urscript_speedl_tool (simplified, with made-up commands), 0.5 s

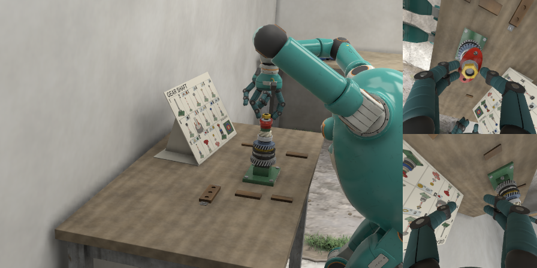R 220 561 2067, -35 80 -48, 70 -11 -70, 50, tips 0 -34 145, 12 33 146, -12 34 147. L 244 532 1817, 0 100 -1, -100 0 -4, 37, tips 0 28 146, 12 -26 146, -12 -26 147. Camera 766, 1 32 95, 100 -3 0

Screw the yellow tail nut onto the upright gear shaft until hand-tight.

right: speedl(in_tool([0.000, 0.000, 0.000, 0.00, 0.00, 0.00]), a=5)
right: rq_move(153)
right: set_thumb([0.000, 0.000, 0.000])
right: set_index([0.000, 0.000, 0.000])
right: set_middle([0.000, 0.000, 0.000])
left: speedl(in_tool([-0.001, 0.000, -0.001, 0.00, 0.01, -1.10]), a=5)
left: rq_move(205)
left: set_thumb([0.000, -0.016, 0.000])
left: set_index([0.000, 0.010, 0.000])
left: set_middle([0.000, 0.012, 0.000])
